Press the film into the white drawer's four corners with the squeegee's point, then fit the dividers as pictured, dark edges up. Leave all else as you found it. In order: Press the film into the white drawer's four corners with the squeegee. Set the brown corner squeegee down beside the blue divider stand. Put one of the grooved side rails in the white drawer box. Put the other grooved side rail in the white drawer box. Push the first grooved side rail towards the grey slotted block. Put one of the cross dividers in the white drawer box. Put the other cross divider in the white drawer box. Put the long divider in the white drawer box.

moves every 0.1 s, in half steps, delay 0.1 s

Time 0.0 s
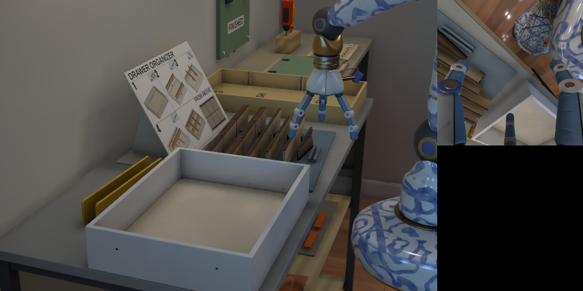C521 R562629627501600499489499401142t500418647i571541647m429541647e616534577

hold
R499500503500506500500t500506500i495497500m505497500
R500502504503514501500t500512500i490494500m510494500
R498504511505528502500t500511500i490494500m510494500
R498504518505544502500t500509499i491495499m509495499
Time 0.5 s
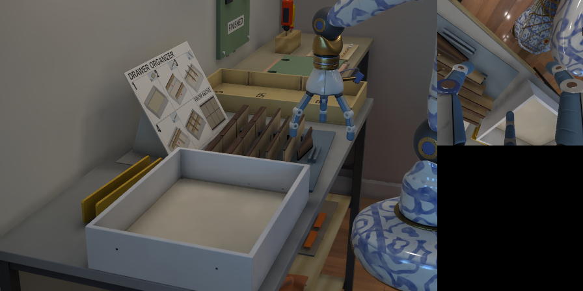C521 R561630629500600501478501402126t500429647i561535647m439535647e616534577

R497506527506560504500t500506500i491495500m509495500
R497508531507572508500t500505500i490495500m510495500
R498508530508578510500t500506500i490494500m510494500
R497508531508580510500t500507500i490494500m510494500
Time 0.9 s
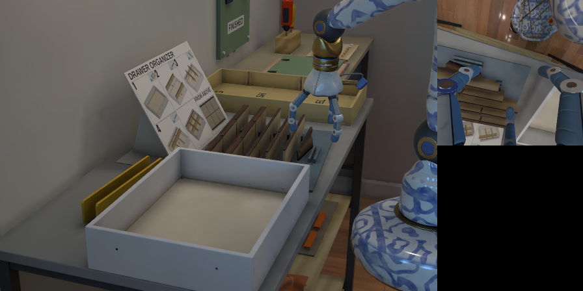C521 R561631635497600507433503426103t500437647i550529647m450529647e614534579

R497508533509578512500t500508500i490494500m510494500
R497510533509578514500t500508500i490494500m510494500
R497510531507578514500t500508500i490494500m510494500
R495508532506578517500t500508500i490494500m510494500
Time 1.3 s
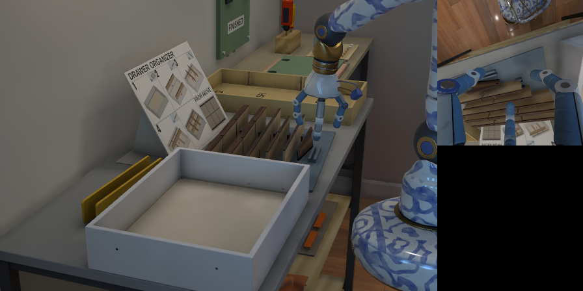C521 R560633642495599515403499475078t500447647i538522647m462522647e613534581

R495508534505578519500t500508500i489494500m511494500
R497508531505578519500t500511500i489494500m511494500
R497508531504576522500t500512500i489494500m511494500
R497508531505576524500t500512500i489494500m511494500
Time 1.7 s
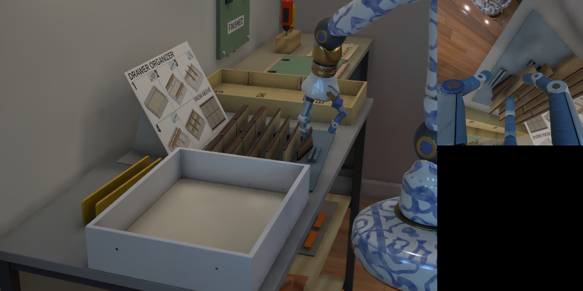C521 R558635649491597522406484531050t500459647i525515647m474515647e611534583

R497508531503576525500t500512500i495497500m505497500
R497510533501576525500t500513500i495497500m505497500
R497510533501576527500t500513500
R497508531502576529500t500504498i492495497m508495497
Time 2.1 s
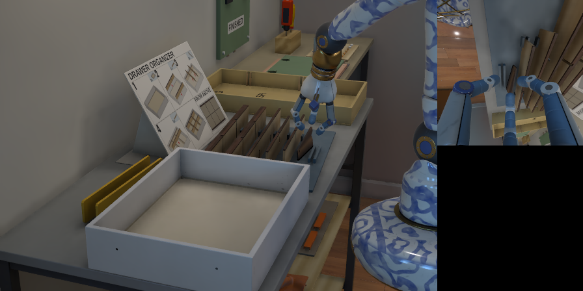C521 R558637657489595530442469576029t500476647i518511647m482511647e609535586

R496508529500574530500t500514493i480488488m520488488
R497510531501572532500t500503499i497498498m503498498
R497510533502572533500t500510497i492495495m508495495
R497508531500572534500t500513495i487493492m513493492
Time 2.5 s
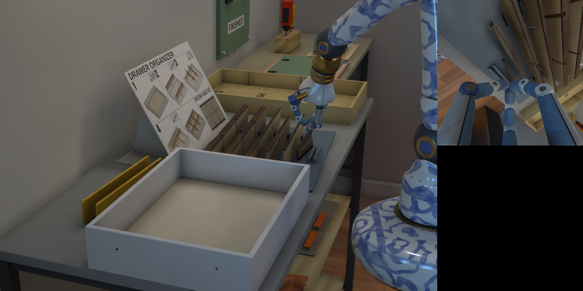C521 R557639663486592537497462592007t500484644i508504642m492504642e607535588

R497508531498572535500t500496503i509506505m491506505
R497508531499570537500
R497510527498562535500
R498512522498550529500i505503502
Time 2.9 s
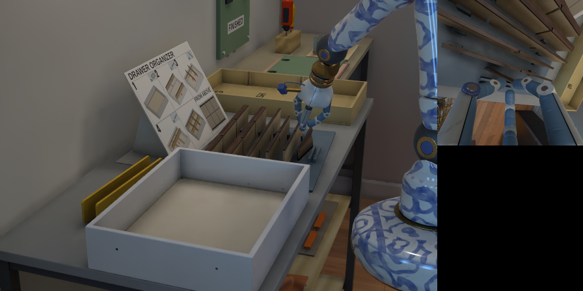C521 R556641670483588544552470580020t500481646i515509646m485509646e605536592

R498514518499536522500
R500516511500522513500
R500512504500510506500
R500508500
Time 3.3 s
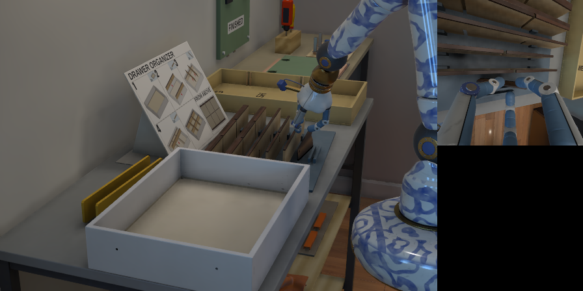C521 R555644673482587546569477569023t500480647i517510647m483510647e602537594

R500506500
R500506500
hold
hold
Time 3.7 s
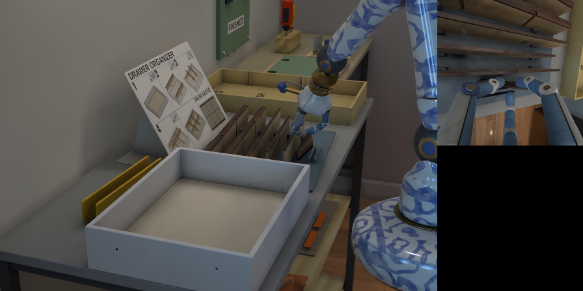C521 R555646673482587546569477569023t500480647i517510647m483510647e601537594

R500500500
R500506500
R501514497
R501520497
R501524497
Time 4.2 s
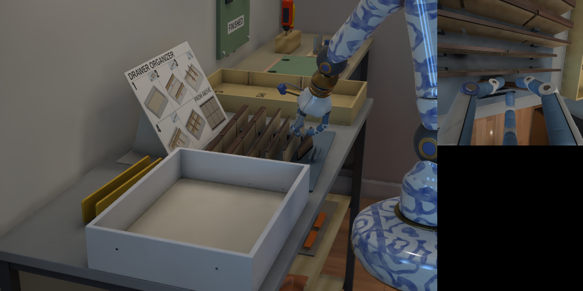C521 R556648673482587547569477569023t500480647i517510647m483510647e600537595

R500524500
R500522500t500503500i498498500m503498500e490506514
R500516500t500505500i496497500m504497500e494504513
R500510500t500505500i496497500m505497500e494502507
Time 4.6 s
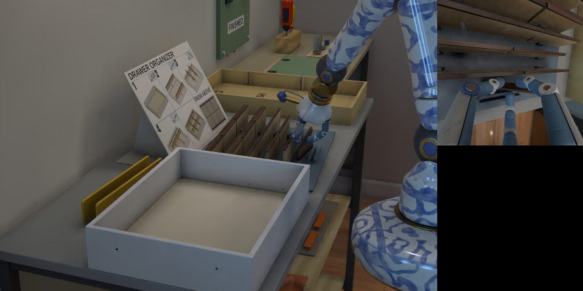C521 R556653673482587547569477569021t500482647i516509647m484509647e597539598

R499506498t500505500i495498500m505497500e494502502
Rt500505500i495498500m503499500e496502501
Rt500505500i495498500m499500500
Rt500505500i495497500
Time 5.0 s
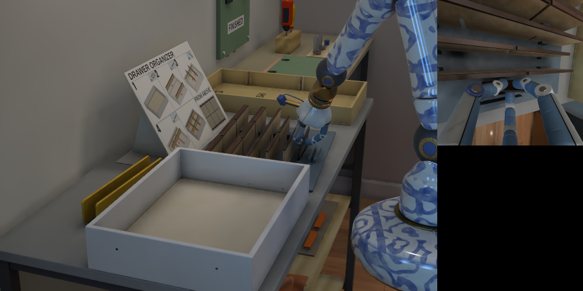C521 R556654672482587547569477569009t500488647i511506647m488507647e596539598

R500502500t500505500i495497500
Rt500505500i495497500
Rt500507496i491494494m511494495
Rt500519487i476485480m527485482
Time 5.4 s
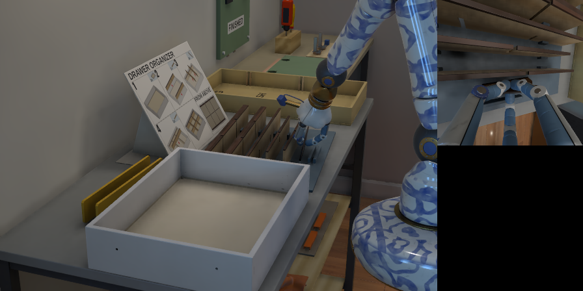C521 R556654672482587547569477569004t500493647i506504648m487507647e596539598

Rt500529476i465479462m537479466
Rt500531475i463478459m538478462
hold
Rm537479463
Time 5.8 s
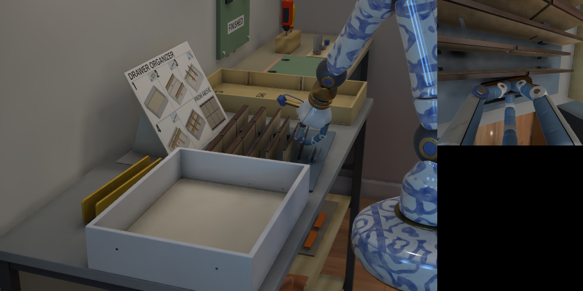C521 R556654672482587547569477569000t500495645i504504646m490505645e596539598

hold
R502494499
R502484499
R503468497
R502452493499496498500
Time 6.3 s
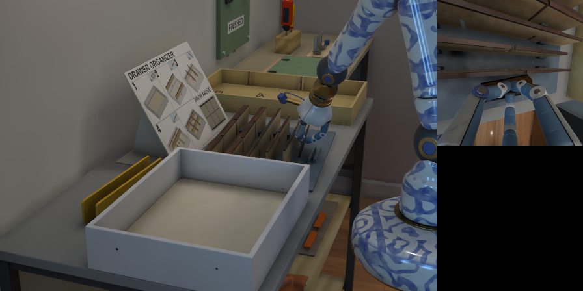C521 R556650672482587547569477569000t500495645i504504646m490505645e599538596

R497436486500490494500
R493424475500482489500
R483424453499468481500
R475432432499454473500
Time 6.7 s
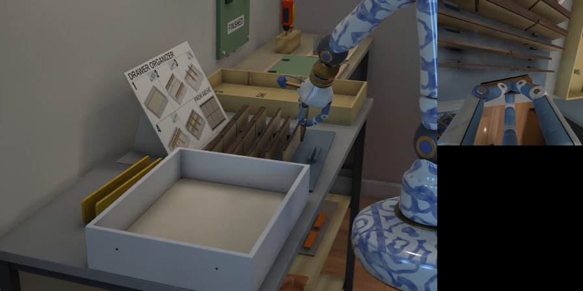C521 R554636666483588544556472578000t500495645i504504646m490505645e608535587

R464448413498438465500
R457462394496426461500
R457470388496420459500
R455474382494414460500
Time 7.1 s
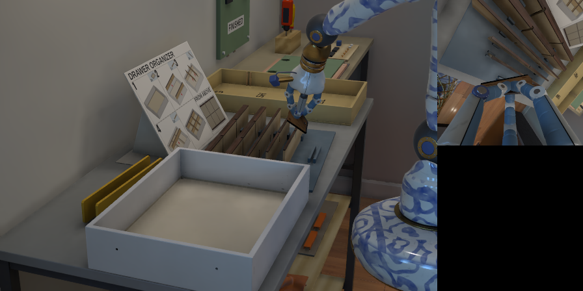C521 R547626645487593535502465594000t500495645i504504646m490505645e614534578

R452482381493412462500
R452488381492412467500
R454496381490410467500
R454502381487408471500
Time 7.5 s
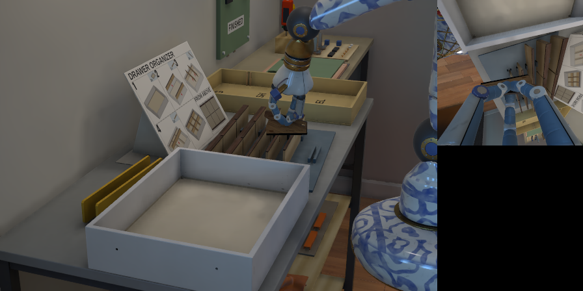C521 R538623619493597524437477574000t500495645i504504646m491505645e613534577

R451506379486406473500
R451508379485406478500
R454510381484408480500
R454514381483408483500
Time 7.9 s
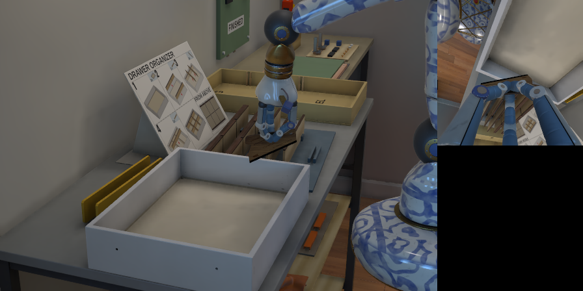C521 R528625593498599511402496518000t500495645i504504646m491505645e605535579

R454520381483408487500
R455526382481408490500
R455530382480408492500
R453532385479410495500
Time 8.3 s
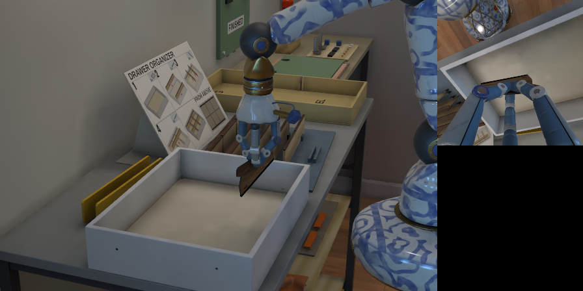C521 R519629568504600499412503452000t500495645i504504646m491505645e591538582

R453534385478410499500
R457534388477412502500
R461534395478418504500
R462534403479426506500
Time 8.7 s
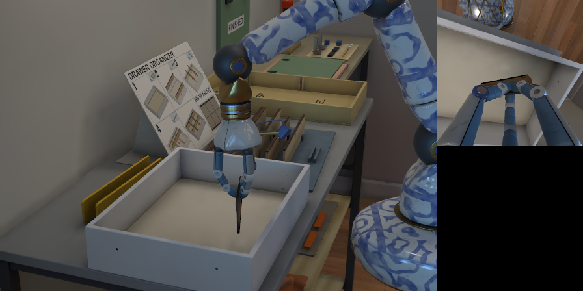C521 R511636544510599488458493409000t500495645i504504646m491505645e574545583

R469534416481438505500
R478532429485452506500
R488530445489468506500
R497524458493482505500
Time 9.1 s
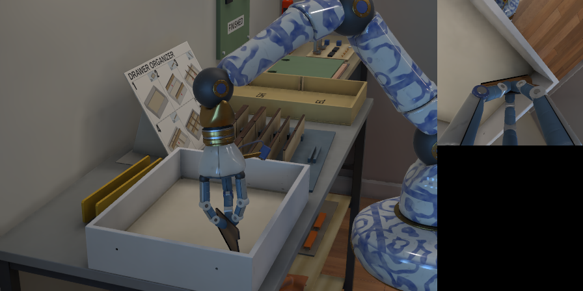C521 R506643528513597481494482402000t500495645i504504646m491505645e563553581

R501516474496490501500
R502510489
R503508497498500501500
R502506499
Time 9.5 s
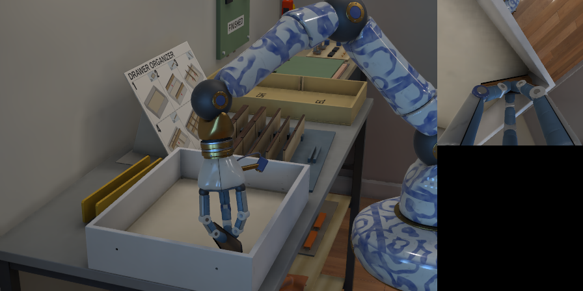C521 R507645524513597480499480402000t500495645i504504646m491505645e561554580

hold
hold
R500500500
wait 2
R503504497
R506508493
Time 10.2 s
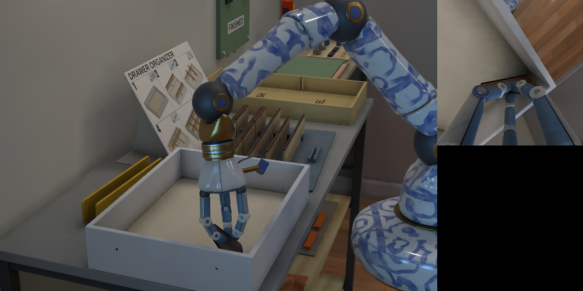C521 R507646524513597479498480402000t500495645i504504646m491505645e561554580

R507512489501498497500
R508516486
R507516489
R506514493
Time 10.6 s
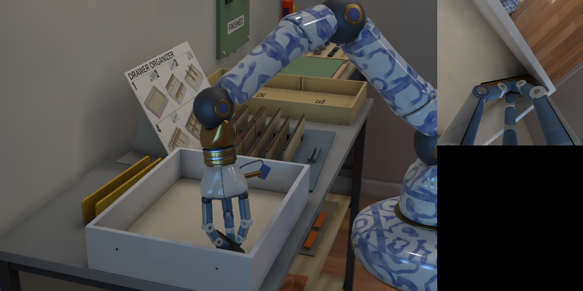C521 R508649522514597480499480402000t500495645i504504646m491505645e559555579

R505510496499500498500
R503508497
hold
hold
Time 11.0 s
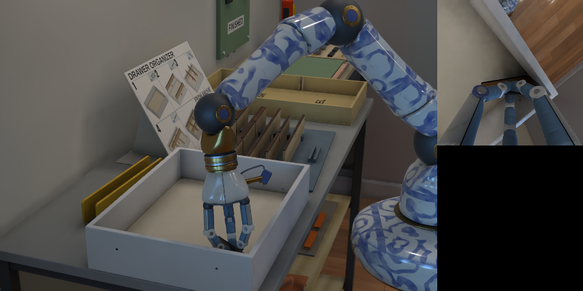C521 R508651522515597480499480402000t500495645i504503646m490505645e559556579

R502504495
hold
hold
hold
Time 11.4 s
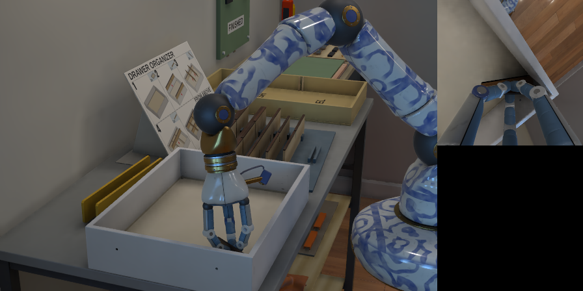C521 R508651522515597480499480402000t500495645i504503646m490505645e559556579

hold
hold
hold
R502498499
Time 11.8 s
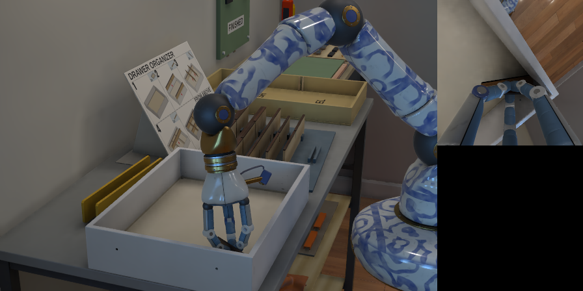C521 R508651522515597480499480402000t500495645i504503646m490505645e559556579

R498492505500502500500
R482482520503514501500
R464476537504532500500
R445480552509556501500
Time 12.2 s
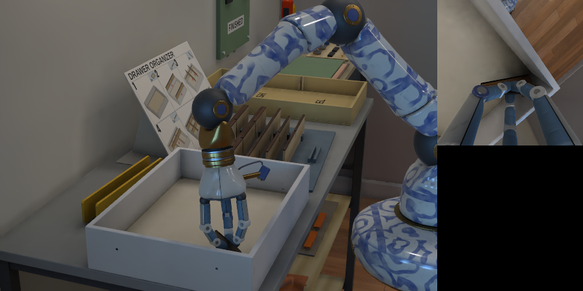C521 R505647526512597480488481403000t500495645i504503646m491505645e560555580

R430484560510576503500
R420488559508586504500
R413492553505590502500
R407498536501592504500
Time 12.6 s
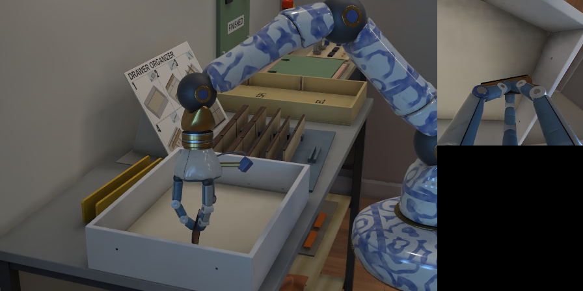C521 R487645538499598482433486427000t500495645i504503646m491505645e559556579

R403502521498590507500
R401504509496590506500
R406508500494582507500
R427506499494562507500
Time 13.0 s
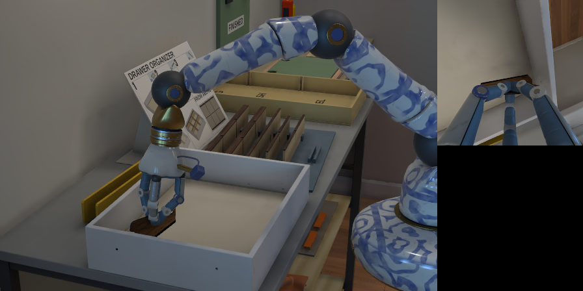C521 R466646540485598486403483482000t500495645i504503646m491505645e551564572

R454504498494540507500
R478504499498520505500
R493504498
R500502500
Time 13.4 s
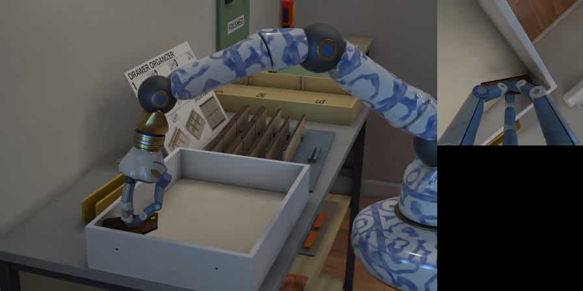C521 R460647540480597487402480501000t500495645i504503646m491505645e549567570

hold
R500500500
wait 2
R497502497
R493506494499500498500
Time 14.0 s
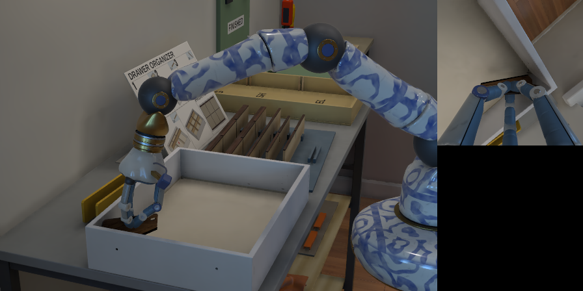C521 R460647540480597487402480500000t500495645i504503646m491505645e549568570

R488512491
R488514491497500499500
R489514493
R492514496
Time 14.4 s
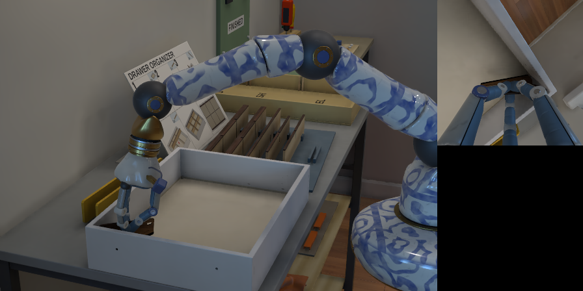C521 R458649538481597486402481501000t500495645i504503646m491505645e546572569

R495508498
R497508497
hold
hold
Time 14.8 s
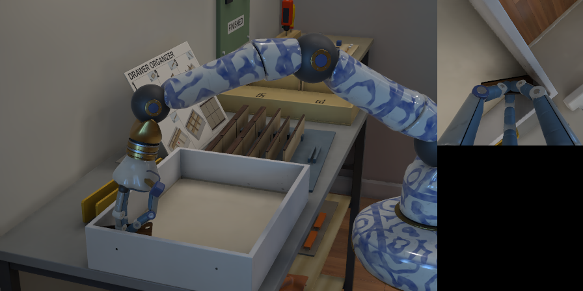C521 R457650538481597486402480501000t500495645i504503646m490505645e546572569

hold
hold
hold
hold
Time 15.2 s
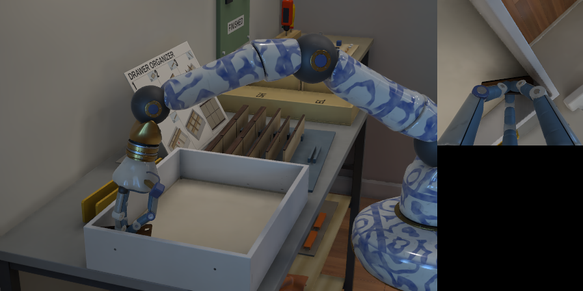C521 R457651538480597486402480501000t500495645i504503646m490505645e545572569

hold
hold
hold
R503496501501502497500
R509488507501504497500
